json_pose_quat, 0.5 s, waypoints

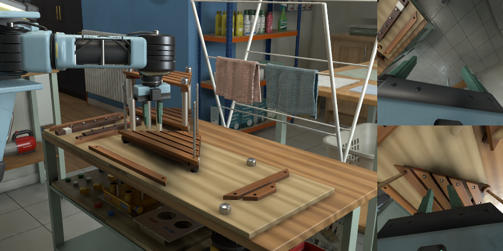R 526 -202 97, 0 -1 -100, 91 -42 0, 35. L 408 368 273, 0 1 -100, -50 87 0, 110. Base. Camera -451 -1232 510, 71 64 -29, 67 -75 0
{"right": {"position": [0.526, -0.202, 0.097], "rotation": [0.005, 0.841, 0.540, -0.004], "gripper": 0.035}, "left": {"position": [0.408, 0.368, 0.273], "rotation": [0.002, -0.259, 0.966, 0.003], "gripper": 0.110}, "base": [0.000, 0.000, 0.000]}

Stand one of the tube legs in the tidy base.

{"right": {"position": [0.598, -0.148, 0.160], "rotation": [0.001, 0.987, 0.162, -0.003], "gripper": 0.032}, "left": {"position": [0.409, 0.368, 0.273]}}
